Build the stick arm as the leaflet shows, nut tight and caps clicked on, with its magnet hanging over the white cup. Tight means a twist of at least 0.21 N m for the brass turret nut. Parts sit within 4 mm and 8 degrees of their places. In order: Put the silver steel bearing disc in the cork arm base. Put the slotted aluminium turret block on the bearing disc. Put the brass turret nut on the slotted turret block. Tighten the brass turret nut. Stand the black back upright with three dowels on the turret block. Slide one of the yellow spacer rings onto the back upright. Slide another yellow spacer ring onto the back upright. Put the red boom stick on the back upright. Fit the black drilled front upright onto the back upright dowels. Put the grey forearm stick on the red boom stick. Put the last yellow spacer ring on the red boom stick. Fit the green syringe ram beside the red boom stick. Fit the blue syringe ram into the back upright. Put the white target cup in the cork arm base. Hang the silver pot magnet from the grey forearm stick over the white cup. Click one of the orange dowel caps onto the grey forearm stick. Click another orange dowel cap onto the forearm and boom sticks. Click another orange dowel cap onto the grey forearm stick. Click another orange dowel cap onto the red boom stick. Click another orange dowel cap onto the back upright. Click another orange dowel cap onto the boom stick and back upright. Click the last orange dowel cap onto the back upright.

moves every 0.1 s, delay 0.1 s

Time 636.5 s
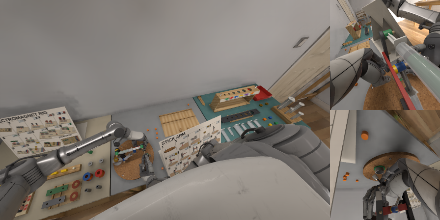C552 R464689301473496596453588490008t516536634i526561635m507559635r488546560e557644295 L457687316508595470404500473011t516463634i524436636m507436635r489435631e376610263 E476552

Rt497510497
Rt497510497 L501499499
R501499500t497510497
R501500501t497510497 Li501500500
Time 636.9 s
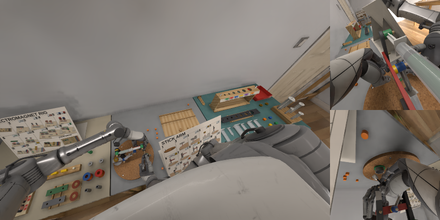C552 R464688301473496596453588490008t516536634i526561635m507559635r488546560e557644295 L457687316508595470404500473011t516463634i524436636m507436635r489435631e376610263 E476552

Rt497510497
Rt497511497i498493498
R500500501t497512496m500496498 Li501499499
Rt497514495i498492497
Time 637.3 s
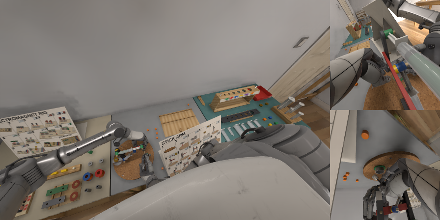C552 R464689302472496596453587490008t516536634i526561636m507559635r488546560e557644295 L457687316508595470404500473010t516463634i525437635m507436635r489435631e376610263 E476552

R499499502t497514495i498491497
Rt497514495
R500498502t497514496 Li500498501
Rt497514496
